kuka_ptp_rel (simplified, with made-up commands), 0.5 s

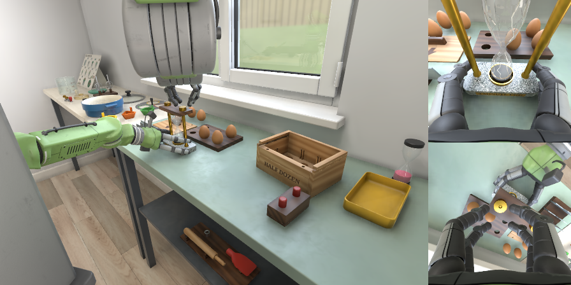R joints -22 10 52 52 117 151 48, 533 -11 185, 0 0 -100, -2 100 0, 33, tips 19 -24 147, 18 25 147, -18 24 147, -18 -24 147. L joints -9 -19 14 85 61 -30 37, 533 40 30, 77 -47 -42, -52 -85 0, 103, tips 18 64 148, 18 -55 151, -18 -73 146, -18 79 144. Torso joints 821. Base. Camera -190 -322 390, 87 25 -43, 26 -96 -4

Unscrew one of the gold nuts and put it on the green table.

R: PTP_REL {A1 1.09, A2 -4.19, A3 2.46, A4 1.89, A5 -0.99, A6 0.93, A7 56.66}
R: GRIP(33.2)
L: PTP_REL {A1 0.00, A2 0.69, A3 -0.87, A4 -0.67, A5 1.27, A6 0.58, A7 -1.73}
L: GRIP(88.2)
SET_torso({t1 5.1})
